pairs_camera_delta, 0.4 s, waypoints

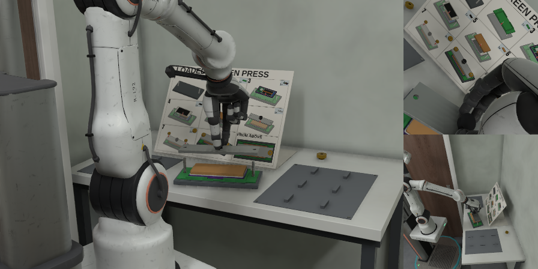R 47 13 1416, 3 96 27, 23 -27 93, 20, tips 22 44 176, 34 86 178, 9 85 178, -14 61 79, -31 60 72. Base. Camera 519, -3 -96 -27

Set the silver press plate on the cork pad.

position x=-4 y=+13 z=+4 rotation rx=+0.0 ry=-0.3 rz=+0.2 grip=-15 thumb thumb_x=+2 thumb_y=+24 thumb_z=-7 index index_x=-3 index_y=-13 index_z=-4 middle middle_x=-1 middle_y=-10 middle_z=-5 ring ring_x=-1 ring_y=+0 ring_z=+0 little little_x=+1 little_y=+0 little_z=+0 | base forward=+0 left=+0 turn_left=+0.0
